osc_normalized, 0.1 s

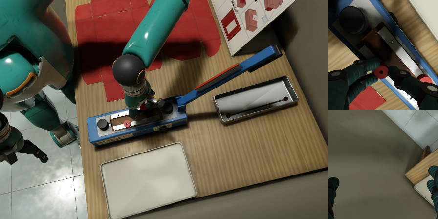R 392 -90 282, 20 -43 -88, -27 84 -48, 126, tips 0 -75 146, 12 74 147, -12 74 147. L 361 251 101, 1 0 -100, 41 -91 0, 10, tips 0 14 145, 12 -13 146, -12 -14 146. Base. Camera 643 172 829, -30 17 -94, 58 81 -5

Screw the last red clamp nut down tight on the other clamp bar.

[0.000, 0.000, 0.000, 0.000, 0.000, 0.000, -1.00, 0.000, 0.000, 0.000, 0.000, 0.000, 0.000, 0.000, 0.000, 0.000, -0.004, 0.002, -0.001, 0.001, -0.001, -0.321, 1.00, 0.000, 0.000, 0.000, 0.000, 0.000, 0.000, 0.000, 0.000, 0.000, 0.000, 0.000, 0.000]
